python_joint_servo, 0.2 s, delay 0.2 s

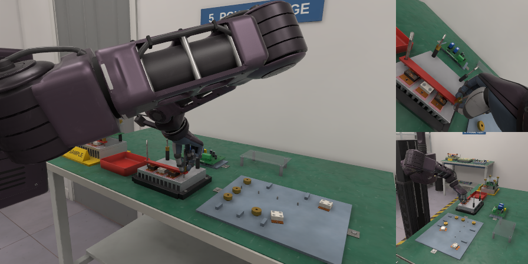R joints 114 39 -125 133 51 -68 105, 442 -90 72, 0 0 -100, 100 1 0, 5, tips 13 30 104, 20 50 105, 5 47 104, -8 34 52, -18 33 47. Torso joints 564. Base. Camera -59 -476 324, 80 55 -24, 57 -82 2
arm.servo_j([1.992, 0.673, -2.176, 2.327, 0.887, -1.188, 1.835])
arm.gripper.move(0.005)
arm.move_thumb(0.013, 0.030, 0.104)
arm.move_index(0.020, 0.050, 0.105)
arm.move_middle(0.005, 0.047, 0.104)
arm.move_ring(-0.008, 0.034, 0.052)
arm.move_little(-0.018, 0.033, 0.047)
torso.move(0.564)
base.move(0.000, 0.000, 0.000)

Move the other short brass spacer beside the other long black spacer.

arm.servo_j([2.005, 0.677, -2.171, 2.330, 0.903, -1.189, 1.827])
arm.gripper.move(0.000)
arm.move_thumb(0.013, 0.035, 0.103)
arm.move_index(0.019, 0.046, 0.104)
arm.move_middle(0.005, 0.046, 0.104)
arm.move_ring(-0.008, 0.035, 0.051)
arm.move_little(-0.018, 0.034, 0.046)
